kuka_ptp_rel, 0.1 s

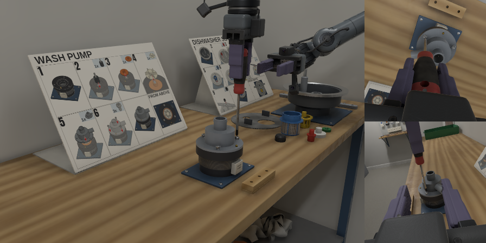R joints 54 71 -88 103 -6 56 51, 415 -186 217, 0 100 -6, 100 0 0, 46. L joints 116 8 -114 109 -63 18 19, 400 0 237, 0 0 -100, -15 99 0, 33. Torso joints 587. Base. Camera -4 689 374, 61 -73 -31, -77 -64 0

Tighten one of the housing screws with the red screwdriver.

R: PTP_REL {A1 0.04, A2 0.03, A3 0.03, A4 0.04, A5 -0.02, A6 -0.01, A7 0.05}
L: PTP_REL {A1 -0.40, A2 0.28, A3 0.56, A4 -0.01, A5 -0.64, A6 -0.16, A7 12.08}
L: GRIP(0.0)
